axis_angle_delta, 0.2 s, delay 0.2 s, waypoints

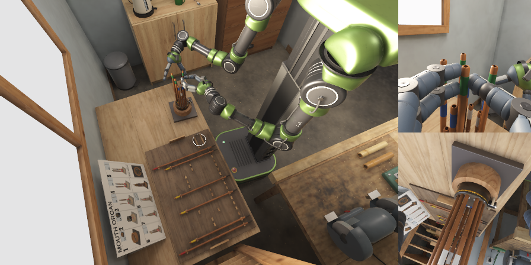R 464 -378 937, 18 66 -73, -90 -18 -39, 126, tips 0 -75 146, 12 74 147, -12 74 147. L 436 -209 1095, 72 -69 0, -69 -72 -1, 4, tips 0 11 145, 12 -11 146, -12 -10 146. Base. Camera 559 502 1911, -12 -43 -90, -96 28 0

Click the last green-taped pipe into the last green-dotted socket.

right position: 0.0 0.1 0.0; rotation: -0.70 0.70 0.09 0.2; thumb: 0.0 0.1 0.0; index: 0.0 0.0 0.0; middle: 0.0 0.0 0.0
left position: -0.1 0.0 -0.7; rotation: 0.89 -0.15 -0.43 0.1; gripper: 0.0; thumb: 0.0 -0.9 -0.3; index: 0.0 1.0 -0.4; middle: 0.0 1.1 -0.5
base: 0.0 0.0 0.0
